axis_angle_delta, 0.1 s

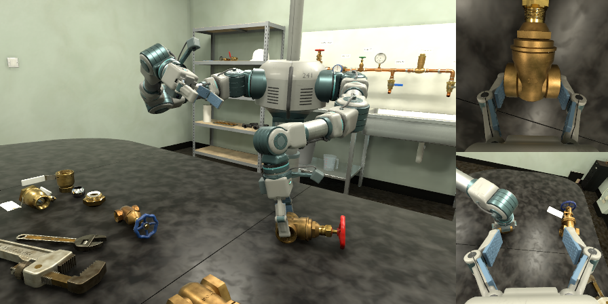R 635 -172 331, 40 80 -44, 92 -34 20, 90. L 621 33 34, 0 24 -97, 100 -10 -2, 71. Base. Camera 1324 38 396, -94 -22 -25, -23 97 3

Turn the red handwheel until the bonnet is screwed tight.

right position: 0.0 0.0 0.0
left position: 0.0 0.0 0.0; rotation: -0.99 -0.10 0.00 0.4; gripper: 9.6
base: 0.0 0.0 0.0
